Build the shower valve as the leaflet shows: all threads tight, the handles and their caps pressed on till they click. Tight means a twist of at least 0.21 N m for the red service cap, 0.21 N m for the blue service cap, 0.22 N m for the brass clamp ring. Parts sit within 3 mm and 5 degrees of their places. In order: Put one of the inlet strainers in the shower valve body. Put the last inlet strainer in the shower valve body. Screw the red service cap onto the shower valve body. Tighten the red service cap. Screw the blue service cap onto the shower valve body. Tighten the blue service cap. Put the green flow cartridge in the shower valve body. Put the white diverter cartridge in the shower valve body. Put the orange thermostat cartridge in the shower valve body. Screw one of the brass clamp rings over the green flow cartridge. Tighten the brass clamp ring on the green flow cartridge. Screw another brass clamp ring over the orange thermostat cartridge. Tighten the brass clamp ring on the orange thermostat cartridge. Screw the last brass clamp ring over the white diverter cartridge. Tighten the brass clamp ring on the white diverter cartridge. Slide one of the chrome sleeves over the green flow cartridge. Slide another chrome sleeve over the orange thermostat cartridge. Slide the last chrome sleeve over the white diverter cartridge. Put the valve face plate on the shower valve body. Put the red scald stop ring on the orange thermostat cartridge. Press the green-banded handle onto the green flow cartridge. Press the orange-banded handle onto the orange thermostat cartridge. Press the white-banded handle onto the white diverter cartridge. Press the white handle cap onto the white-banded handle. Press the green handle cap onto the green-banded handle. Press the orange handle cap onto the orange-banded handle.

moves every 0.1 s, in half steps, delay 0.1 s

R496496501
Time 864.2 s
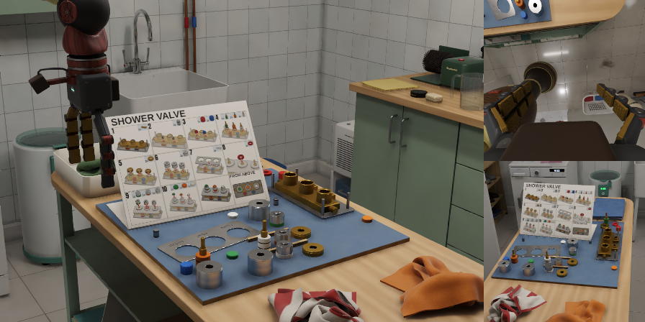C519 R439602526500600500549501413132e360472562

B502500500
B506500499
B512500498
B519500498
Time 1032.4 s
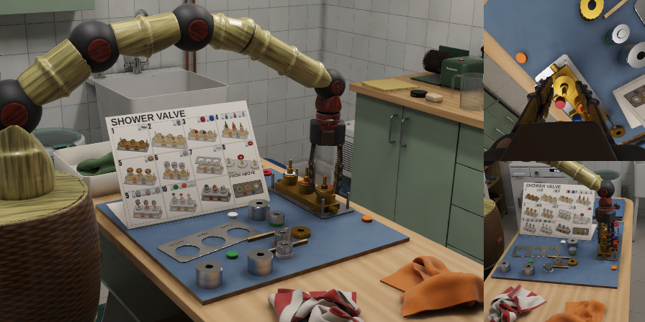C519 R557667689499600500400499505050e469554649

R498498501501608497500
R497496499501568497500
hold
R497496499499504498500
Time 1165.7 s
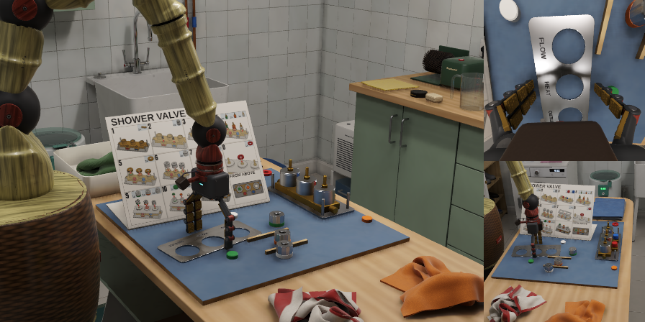C519 R481684638500600500566500425125e438520625

hold
hold
hold
hold
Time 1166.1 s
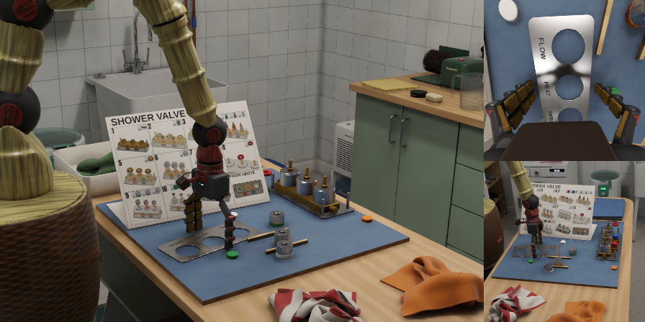C519 R482685638500600500566500425123e439520625

hold
hold
hold
hold
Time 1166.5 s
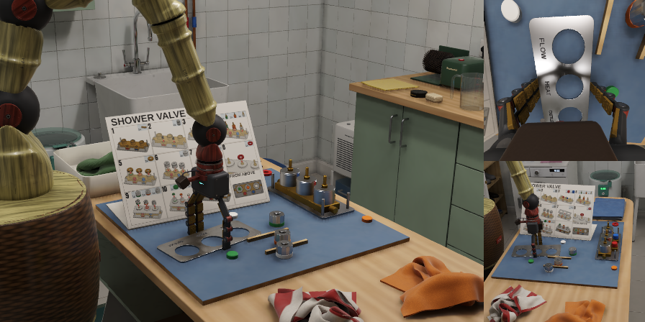C519 R481684639500600500566500425110e438520625

hold
hold
R501480497500504500500
R501454497500510500500
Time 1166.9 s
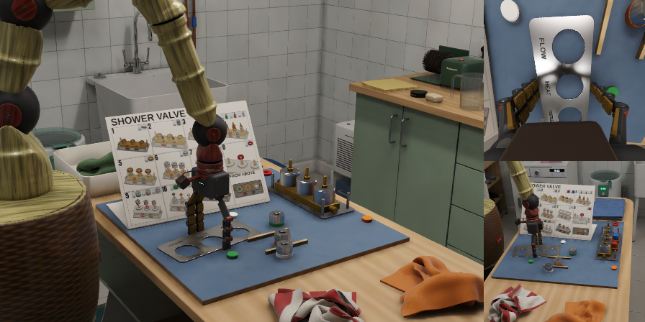C519 R481684639500600500565500424109e439520625

R508420502500526500500
R519402506500542500500
R540398519500550500500
R560410531500552500500
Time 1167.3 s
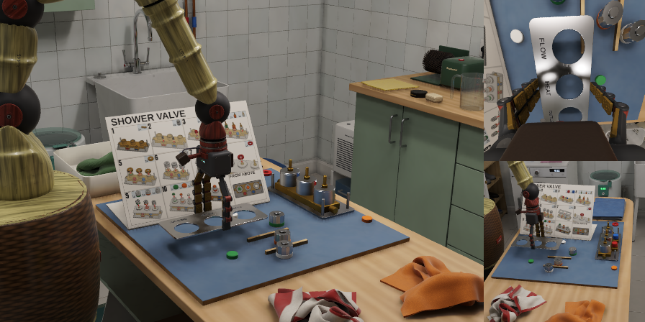C519 R484668640500600500547500412109e431511623

R578430543500554500500
R588448551501554502500
R593464555503554501500
R596472558502554499500
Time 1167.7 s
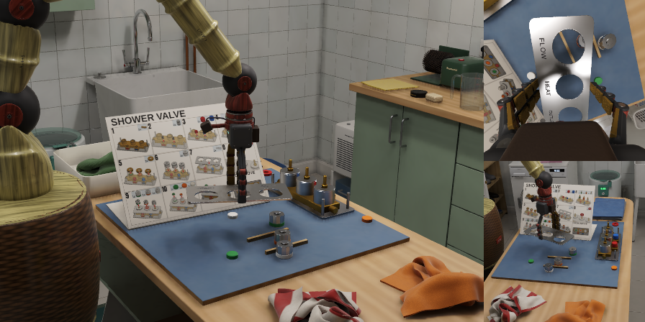C519 R501655649499600500509500400109e431509625

R592482560501554497500
R592488563501552497500
R590494564501552497500
R591494566502552496500
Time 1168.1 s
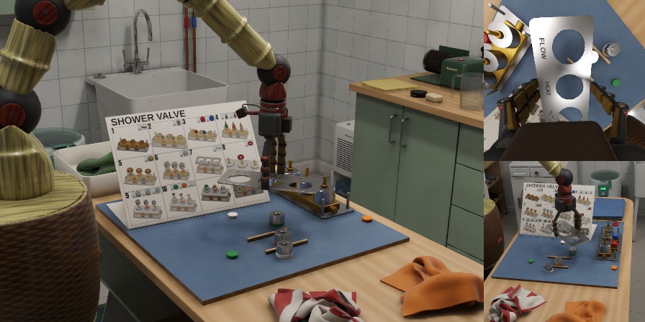C519 R521653663499600499470499405109e442517632

R588496568502554496500
R588494571503554498500
R583494574503552498500
R579496579502550496500
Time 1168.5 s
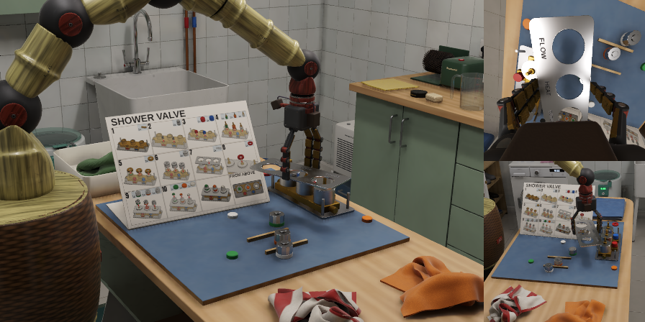C519 R540653678499600500435499424109e454529640

R571498585501542497500
R555498591501532497500
R520500593502516496500
R483504585503504498500
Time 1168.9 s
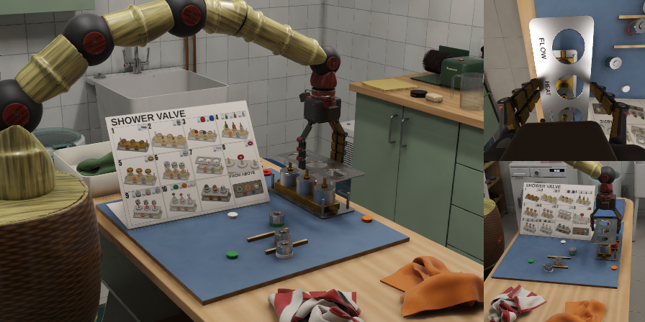C519 R554653697499600499416499446109e464546650

R464510557
R465514527502500499500
R481510504
R493502497
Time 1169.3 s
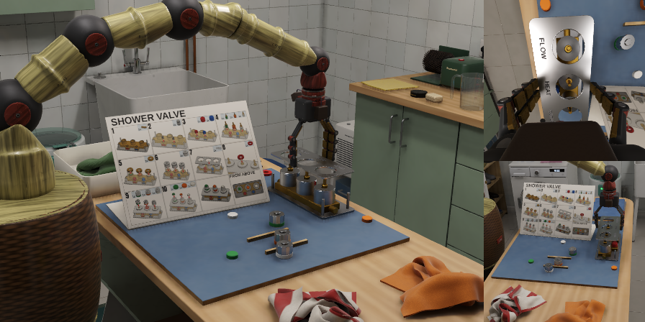C519 R548656707500600500416500446109e462549657

hold
hold
hold
hold
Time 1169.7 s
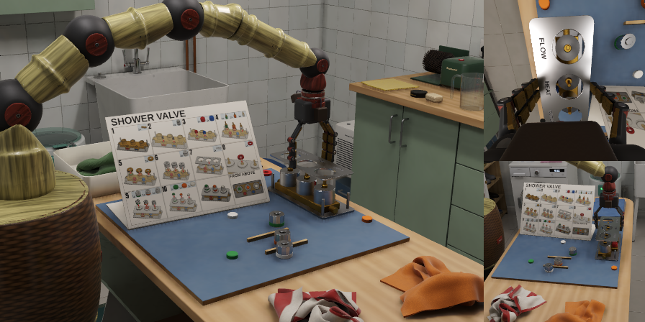C519 R548657707500600500416500446109e462549657

R497492495
R495492493
hold
hold
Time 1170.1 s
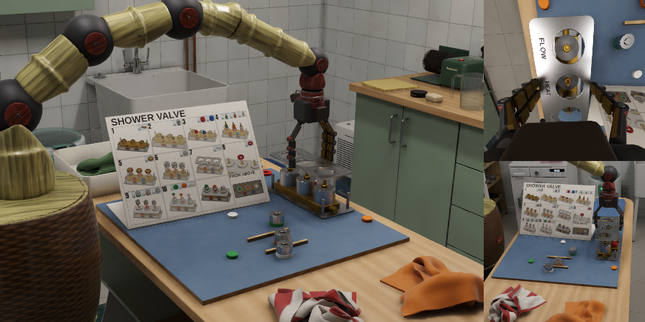C519 R548657707500600500416500446109e462549657

hold
R499510498
R501524497
R499534496
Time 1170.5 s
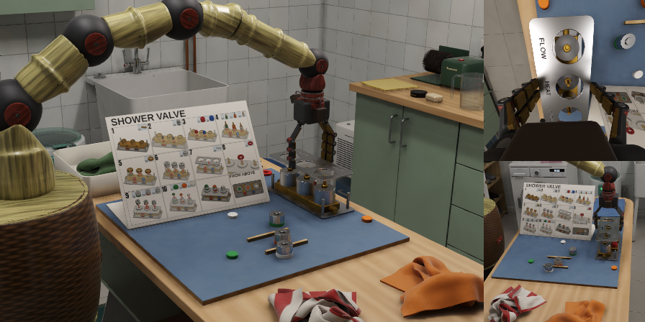C519 R548658707500600500416500446109e462549657

R499530496502500499500
R498520497
R496508498
R496500498
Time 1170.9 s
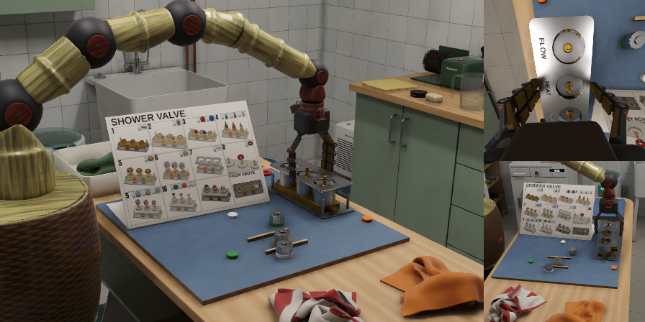C519 R548665707500600501416500446109e463553657

hold
hold
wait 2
R499496496
hold
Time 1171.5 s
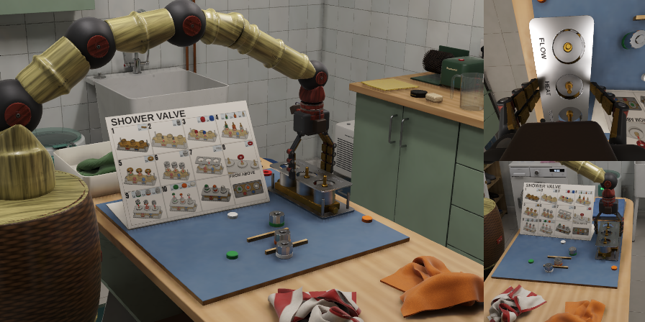C519 R548665707500600501416501446109e463553657

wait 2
R498496497
R498500497
R498502497
R498504497
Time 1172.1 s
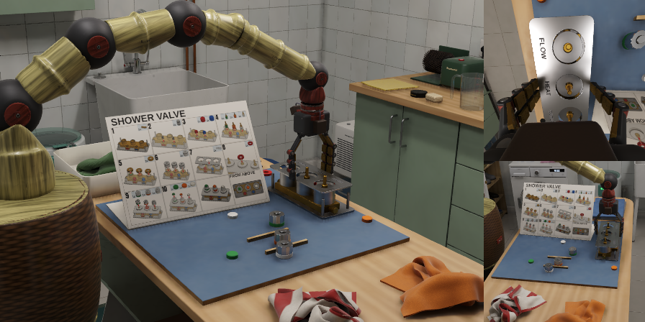C519 R548666707500600501416500446109e463553657

R499502498
R498504497
R498504497
R498504497
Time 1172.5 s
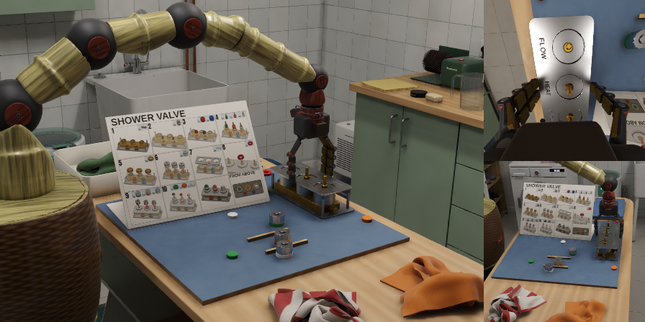C519 R548668707500600500416500446109e464555658

R499504498
R499504498
R499504496
R499504496
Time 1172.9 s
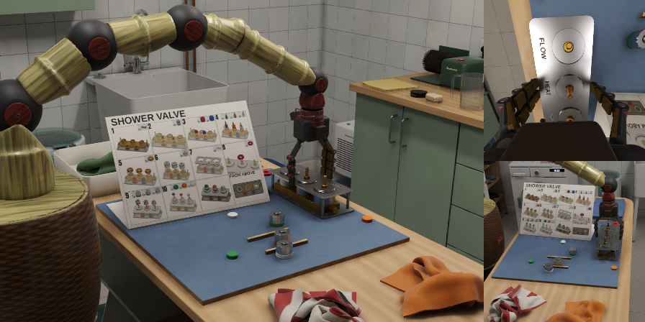C519 R548670707500600500416500446109e464556658

R498502497
hold
hold
R498502497500500500510
R498502497500500500509
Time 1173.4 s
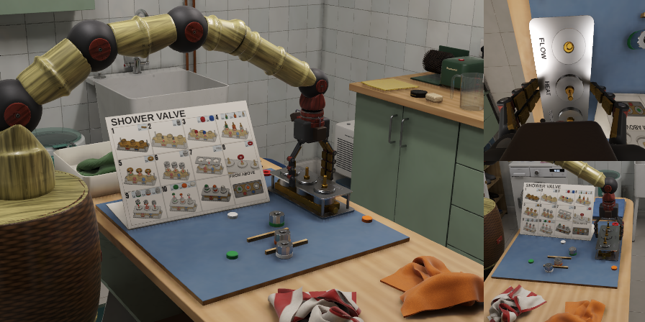C519 R548671707500600500416500446109e464557658

hold
hold
hold
R498494497
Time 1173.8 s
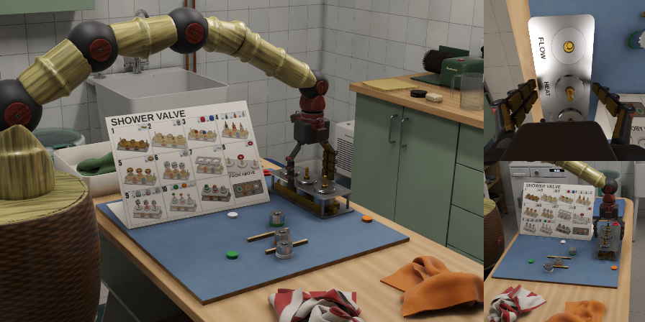C519 R548672707500600500416500446119e465557658

R499484498
R498466501
R495450521502500499460
R487446552500500500460
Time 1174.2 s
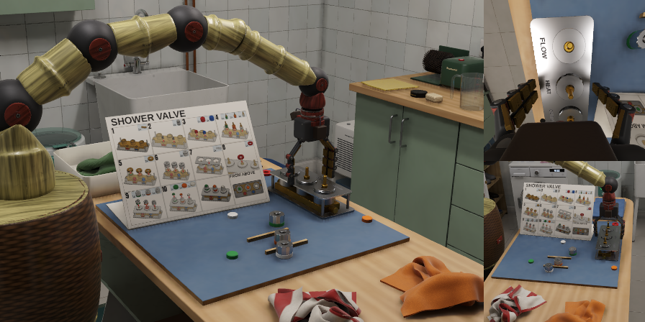C519 R548669708500600500416500446118e464556658

R477454579500500500460
R465470594500498500460
R455484597500496500460
R449486596500494500461
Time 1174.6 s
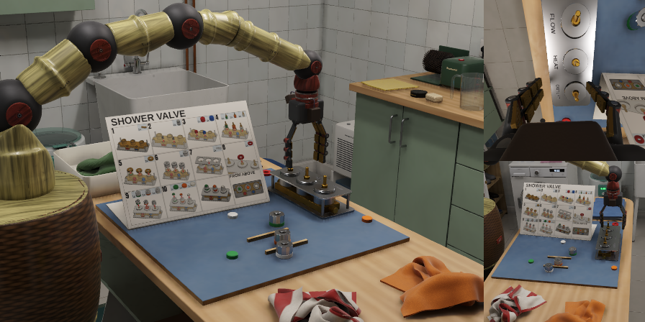C519 R544660723500600500416500446092e461556665

R442492588
R438496586502496499500
R434504584502496499500
R436514583500496500500
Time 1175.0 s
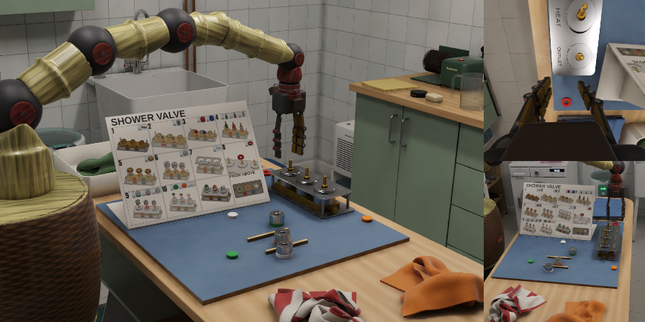C519 R533659743500600500418500443055e455560675

R441534572501496502500
R451554560501496502500
R467560537503496501500
R483552514
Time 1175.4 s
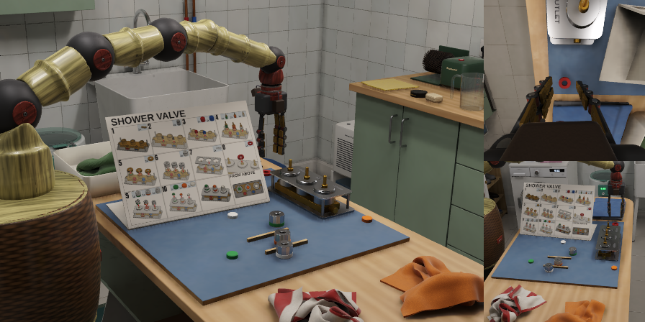C519 R521666759500600499420500441053e450569685

R494530499
R497512495
R497498495
hold
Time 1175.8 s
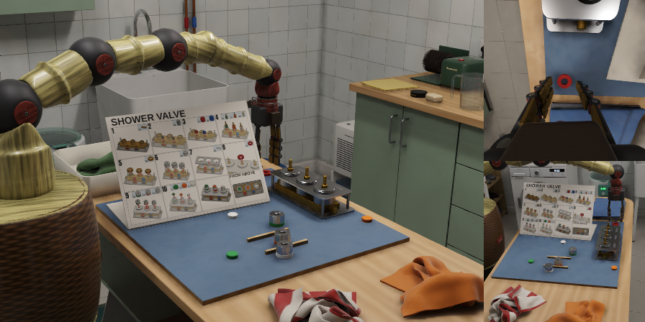C519 R519675762500600500420500440053e450574686

hold
R497516495
R497534495
R497534495
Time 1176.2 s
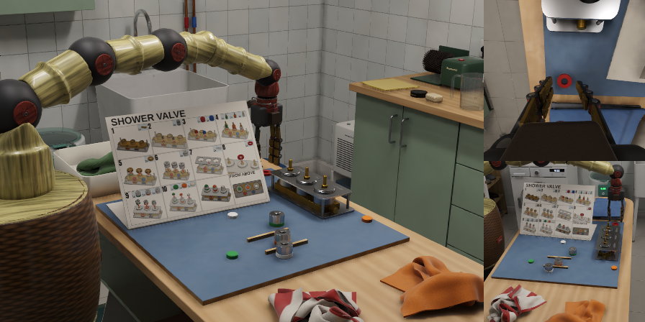C519 R519676762500600500420500440053e450574687

R499516496
R498500497
hold
R497494495500500500473
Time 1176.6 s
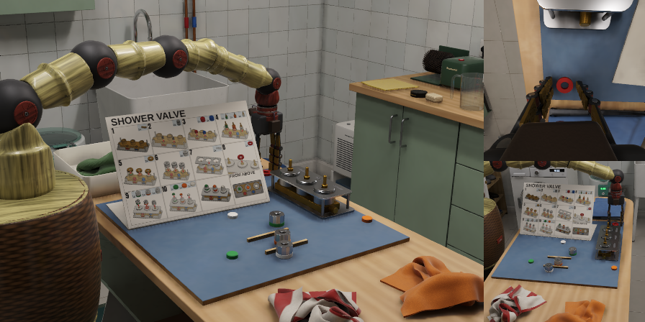C519 R519682762500600500420500440053e450578687

hold
hold
hold
hold
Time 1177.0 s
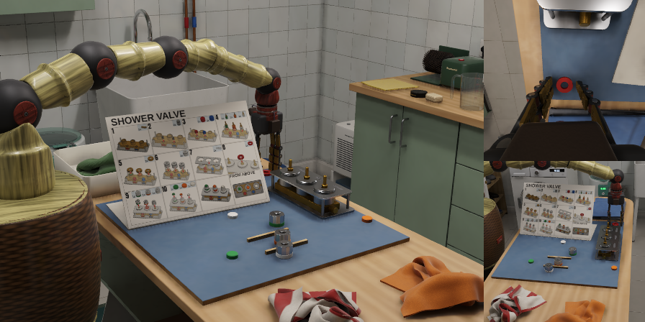C519 R519681762500600500420500440053e450579687

hold
hold
hold
hold
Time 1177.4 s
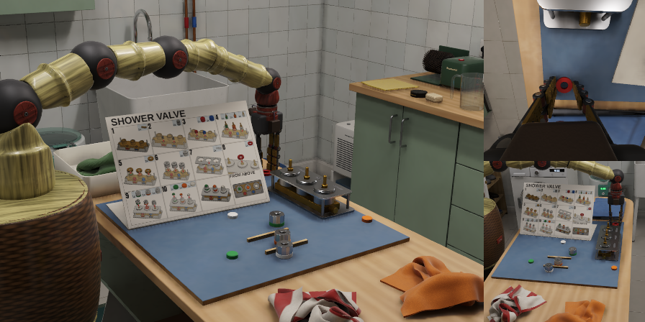C519 R519681762500600500420500440037e450579687

hold
hold
hold
R497476495
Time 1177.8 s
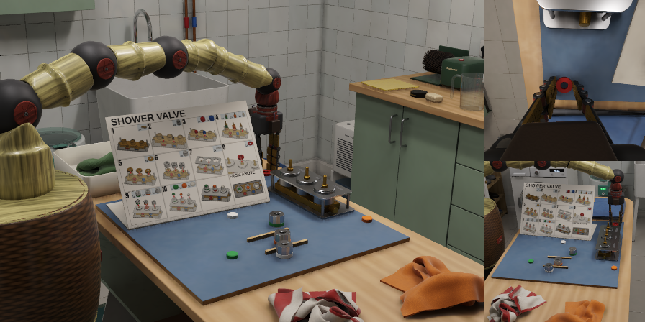C519 R519681762500600500420500440036e450579687

R497454495
R500424490500498500500
R501410480
R509402467500498500500
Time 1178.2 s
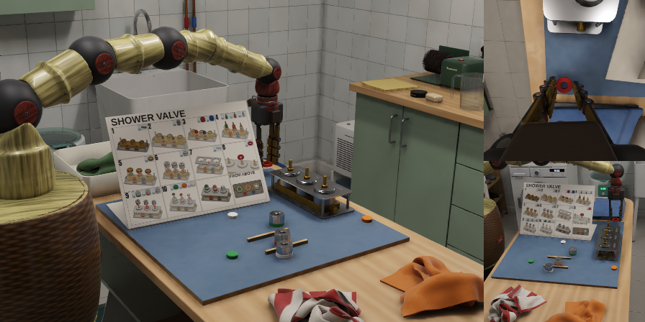C519 R519671761500600500421500439036e449573686

R518408451500498500500
R527422433
R533438421498498501500
R539456412
